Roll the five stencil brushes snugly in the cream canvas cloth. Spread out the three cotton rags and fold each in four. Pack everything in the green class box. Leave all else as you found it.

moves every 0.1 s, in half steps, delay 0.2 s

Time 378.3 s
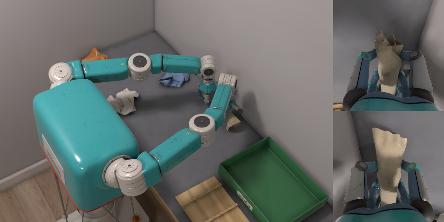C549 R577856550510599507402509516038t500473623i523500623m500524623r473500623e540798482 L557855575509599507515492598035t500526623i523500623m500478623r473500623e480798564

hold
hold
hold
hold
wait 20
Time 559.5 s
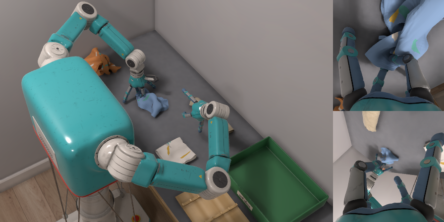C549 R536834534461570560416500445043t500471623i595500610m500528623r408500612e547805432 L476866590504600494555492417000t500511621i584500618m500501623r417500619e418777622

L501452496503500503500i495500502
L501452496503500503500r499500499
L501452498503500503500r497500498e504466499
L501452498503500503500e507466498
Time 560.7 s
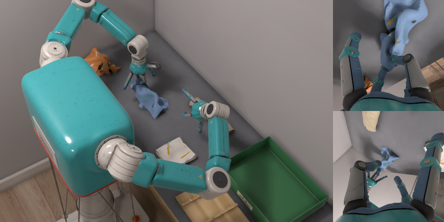C549 R536834534461570560416500445043t500471623i595500610m500528623r408500612e547805432 L478843589500600500555500417000t500511621i575500621m500501623r417500619e419763622

hold
hold
hold
hold
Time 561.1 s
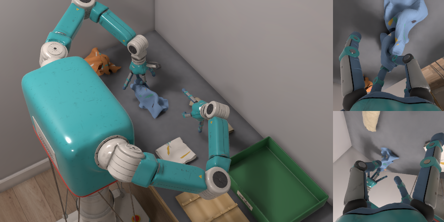C549 R536834534461570560416500445043t500471623i595500610m500528623r408500612e547805432 L477843589500600500555500417000t500511621i575500621m500501623r417500619e419763622

hold
hold
hold
hold
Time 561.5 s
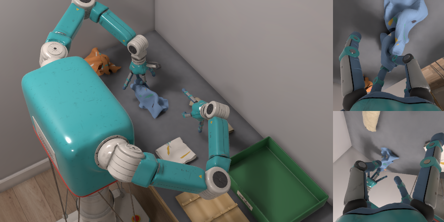C549 R536834534461570560416500445043t500471623i595500610m500528623r408500612e547805432 L477843589500600500555500417000t500511621i575500621m500501623r417500619e419763622

R498496499502500501500 L501486496500506500500
R498496499503500503500 L502474494500510500500
R498496499505500504500 L505460491500514500500
R497496501505500504500 L508452488500518500500
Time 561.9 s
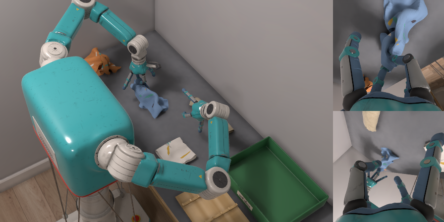C549 R536834534461569561416500445043t500471623i595500610m500528623r408500612e546805431 L478843589500600500554500416000t500511621i575500621m500501623r417500619e419763622

R497494501507502505500 L508448488500522500500
R499494502509502505500 L508446488500522500500
R498494499509502505500 L506444487500522500500
R497494501509500505500 L506444487500522500500
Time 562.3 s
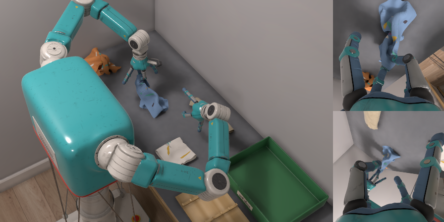C549 R536833535459566563416500446043t500471623i595500610m500528623r408500612e546807431 L479834587500600500542500409000t500511621i575500621m500501623r417500619e419758621

R499494502511500506500 L508444488500522500500
R499494502511502506500 L508446488502522501500
R498494499511502506500 L509446486500522500500
R497492501511502506500 L509446486500522500500e507472492
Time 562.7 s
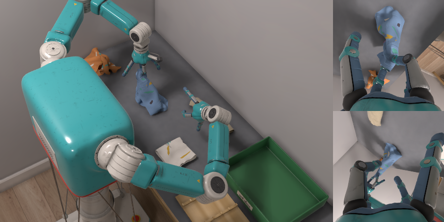C549 R536832535457559568416500446043t500471623i595500610m500528623r408500612e544810429 L481822584500600500527500404000t500511621i575500621m500501623r417500619e420753620

R499492502511502506500 L508448488500524500500
R499494502511500506500 L508454488500524500500
R497494501510500508500 L508458488500524500500
R497494501508502507500 L509458486501524498500
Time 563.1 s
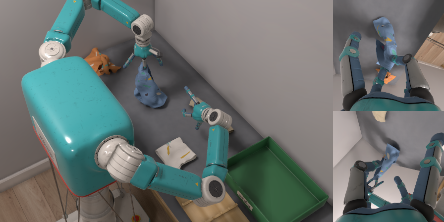C549 R536831536455552573415501448043t500471623i595500610m500528623r408500612e542813428 L483811582500600500510500400000t500511621i575500621m500501623r417500619e422748618

R499494502509502505500 L508460488500524500500
R499494502511502506500 L508460488500522500500
R499494502511502506500 L508462488500522500500
R497494501511500506500 L508462488500524500500
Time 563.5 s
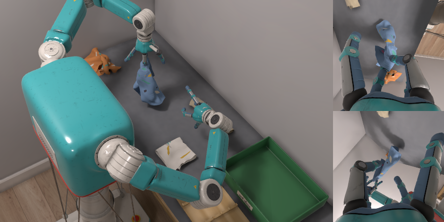C549 R535831537454544577415500448043t500471623i595500610m500528623r408500612e540816427 L486803579500600500492500400000t500511621i575500621m500501623r417500619e424745617

R497492501511500506500 L508462488500524500500
R497494501508502507500 L506462487503524499500
R499496502509502505500 L508462488503524499500
R500494500509500505500 L508462488500522500500
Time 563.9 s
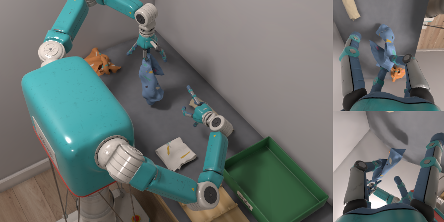C549 R535830537452536580414500449043t500471623i595500610m500528623r408500612e538819427 L488795577500600499475499403000t500511621i575500621m500501623r417500619e426742615

R498494499507500505500 L508464488500522500500
R497496501505500504500 L508466490500520500500e508482490
R497496501504500501500 L505474491500516500500
R498496499504500501500 L503480492500512500500
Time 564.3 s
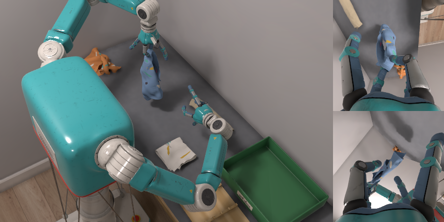C549 R535829538451529583414500449043t500471623i595500610m500528623r408500612e535822427 L490786574500600500457500410000t500511621i575500621m500501623r417500619e430739612

hold
hold
hold
hold
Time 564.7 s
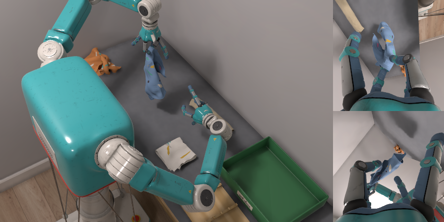C549 R535829538451527583414500449043t500471623i595500610m500528623r408500612e535823427 L491783573500600500450500413000t500511621i575500621m500501623r417500619e430737612

hold
hold
hold
hold
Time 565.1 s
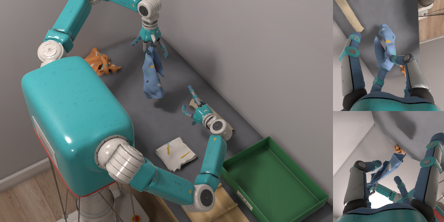C549 R535829538451527583414500449043t500471623i595500610m500528623r408500612e535823427 L491783573500600500450500413000t500511621i575500621m500501623r417500619e430737612

L498498499
hold
hold
hold
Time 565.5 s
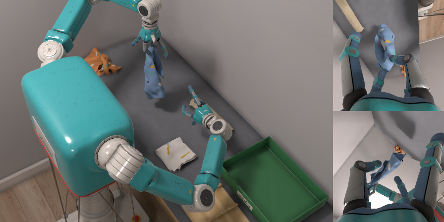C549 R535829538451527583414500449043t500471623i595500610m500528623r408500612e535823427 L491783573500600500451500413000t500511621i575500621m500501623r417500619e430738612

hold
hold
hold
hold
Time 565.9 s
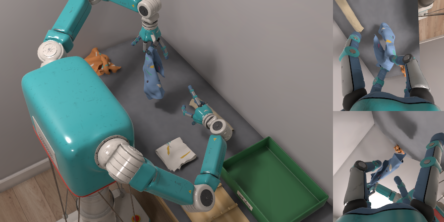C549 R535829538451527583414500449043t500471623i595500610m500528623r408500612e535823427 L491784573500600500451500413000t500511621i575500621m500501623r417500619e430738612

hold
hold
hold
hold
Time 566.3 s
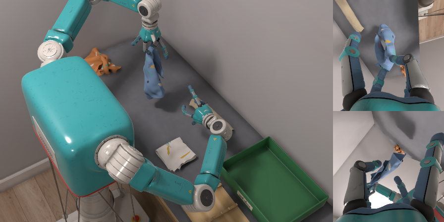C549 R535829538451527583414500449043t500471623i595500610m500528623r408500612e535823427 L491784573500600500451500413000t500511621i575500621m500501623r417500619e430738612

hold
hold
hold
hold
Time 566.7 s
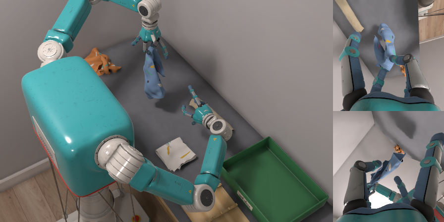C549 R535829538451527583414500449043t500471623i595500610m500528623r408500612e535823427 L491784573500600500451500413000t500511621i575500621m500501623r417500619e430738612

hold
hold
hold
hold
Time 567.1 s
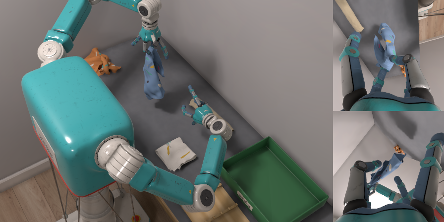C549 R535829538451527583414500449043t500471623i595500610m500528623r408500612e535823427 L491784573500600500451500413000t500511621i575500621m500501623r417500619e430738612

hold
hold
hold
hold
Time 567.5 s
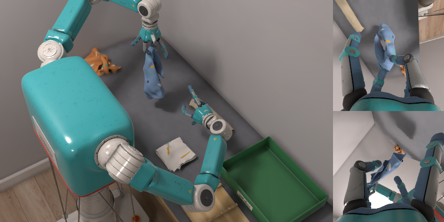C549 R535829538451527583414500449043t500471623i595500610m500528623r408500612e535823427 L491784573500600500451500413000t500511621i575500621m500501623r417500619e430738612

R492492506502498501500t500504500m500497500
R485486514504496501500t500504499i501500499m500494499r496500497
R477480524505492504500t500502500m500497500
R473476529505490504500t500504499m500494498
R472474531505490504500t500510497i499500501m500487495r501500501
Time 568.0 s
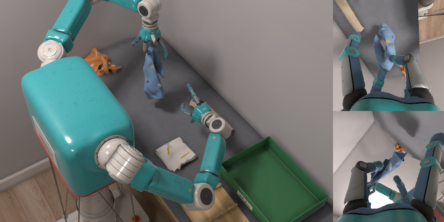C549 R533827540449525582415500447037t500474623i595500610m500525623r406500611e535823429 L491784573500600500451500413000t500511621i575500621m500501623r417500619e430738612

R472474531507490505500t500501500i502500498m500498500r499500499
R471474530507488505500t500497501m500505502
R471474530507488505500t500495502
R471474530507490505500
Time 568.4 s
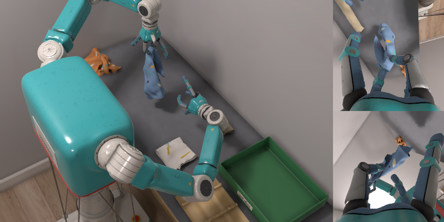C549 R527822547442519579419500441026t500479622i594500610m500518621r405500610e535822437 L491784573500600500451500413000t500511621i575500621m500501623r417500619e430738612

R473476529507490505500i503500497r498500498
R478480522505492504500
R485486514503496503500
R491490507502498501500
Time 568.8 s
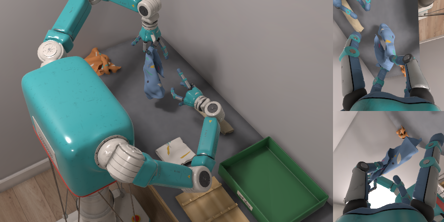C549 R521817554435513575424500435035t500475623i594500610m500524623r405500610e533822445 L491784573500600500451500413000t500511621i575500621m500501623r417500619e430738612

hold
hold
hold
R490496505492504499500t500502499i502500499m500497499r499500499
R481492512485506501500t500506498i499500500m500492497r501500500
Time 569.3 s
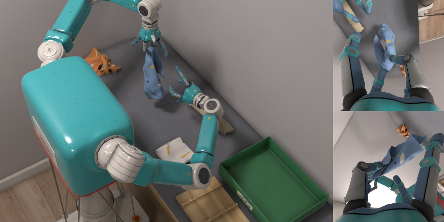C549 R520816555434512574425500433036t500475623i594500610m500525623r405500610e533821448 L491784573500600500451500413000t500511621i575500621m500501623r417500619e430738612

R477488517481508500500t500501500i501500499m500498500r498500498
R474490519479508499500t500504499i499500501m500495498r499500499
R473490518478508501500t500497501i502500498m500504502r497500497
R474490519477510500500r497500497
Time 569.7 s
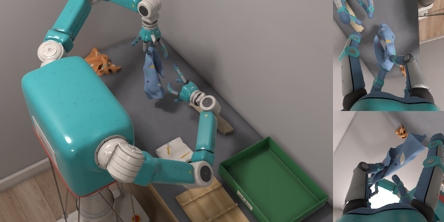C549 R517815558437519575423494437027t500479622i594500610m500520621r407500612e535818449 L491784573500600500451500413000t500511621i575500621m500501623r417500619e430738612

R474490519477510498500
R474490521479508499500
R474494521483508500500e504478525
R474496521485506501500
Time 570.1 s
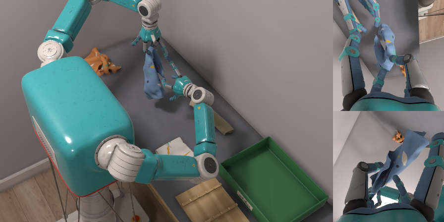C549 R512814562442531576418484444033t500476623i595500609m500523623r408500612e539811451 L491784573500600500451500413000t500511621i575500621m500501623r417500619e430738612

R474500521489504501500
R476504521494502500500
R478508520
R478508520498500499500
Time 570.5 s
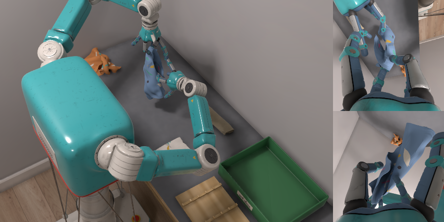C549 R507814567446539574416478450034t500476623i596500608m500524623r408500612e540807457 L491784573500600500451500413000t500511621i575500621m500501623r417500619e430737612

R481508517
R485506514
R491502507
hold
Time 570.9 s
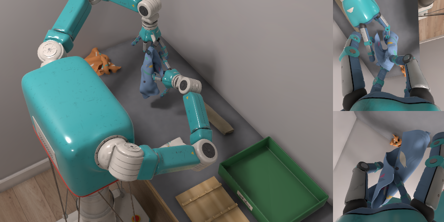C549 R503816571446541574416477451034t500476623i596500608m500524623r408500612e538806462 L491784573500600500451500413000t500511621i575500621m500501623r417500619e430738612

hold
hold
hold
hold
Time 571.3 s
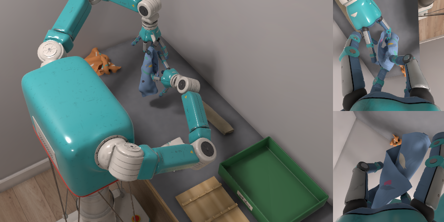C549 R502817573446541574416477451034t500476623i596500608m500524623r408500612e537807463 L491784573500600500451500413000t500511621i575500621m500501623r417500619e430738612

hold
hold
hold
hold
